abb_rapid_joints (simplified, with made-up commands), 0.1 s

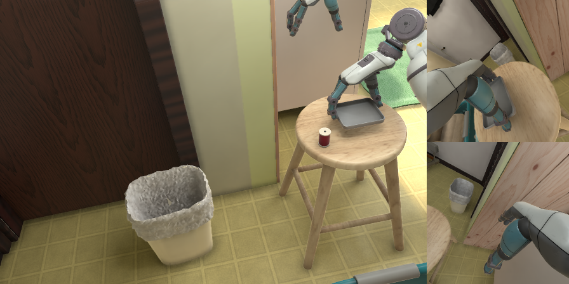R joints 47 52 -16 138 32 -88 44, 596 -266 662, 0 0 -100, 100 0 0, 119, tips 21 -14 152, 30 130 154, 6 130 155. L joints 46 11 -53 128 -30 -113 51, 501 -17 537, -1 17 -99, -97 -26 -3, 118, tips 21 12 152, 29 -127 154, 5 -126 155. Torso joints 214. Camera 731 880 1281, 16 -71 -69, -99 -9 -14
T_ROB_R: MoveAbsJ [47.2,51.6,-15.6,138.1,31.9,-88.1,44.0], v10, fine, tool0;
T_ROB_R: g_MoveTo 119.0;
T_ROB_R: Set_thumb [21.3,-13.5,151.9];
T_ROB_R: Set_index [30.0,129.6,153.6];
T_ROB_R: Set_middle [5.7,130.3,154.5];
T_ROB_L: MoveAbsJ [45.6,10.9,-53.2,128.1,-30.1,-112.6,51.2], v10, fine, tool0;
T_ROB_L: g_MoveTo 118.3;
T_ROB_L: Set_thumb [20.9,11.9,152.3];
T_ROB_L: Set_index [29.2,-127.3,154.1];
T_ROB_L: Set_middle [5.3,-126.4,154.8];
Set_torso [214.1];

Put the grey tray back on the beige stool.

T_ROB_L: MoveAbsJ [44.1,11.4,-53.8,125.9,-30.7,-110.0,52.6], v200, fine, tool0;
T_ROB_L: g_MoveTo 103.3;
T_ROB_L: Set_thumb [19.9,-13.1,157.3];
T_ROB_L: Set_index [29.5,-113.9,157.7];
T_ROB_L: Set_middle [5.6,-115.6,155.7];
